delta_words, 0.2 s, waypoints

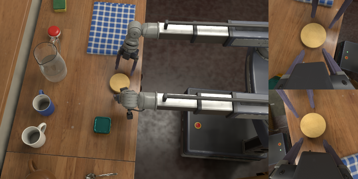R 9 1242 573, -17 90 -40, -92 0 40, 70. L 2 1242 445, -13 90 41, 96 0 29, 62. Camera 1276, 4 93 35, 100 -5 0

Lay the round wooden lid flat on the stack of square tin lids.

R left 1 down 9 near 8 tipaway 5 tipright 2 close 8 L down 9 away 9 tipnear 5 tipright 1 close 1
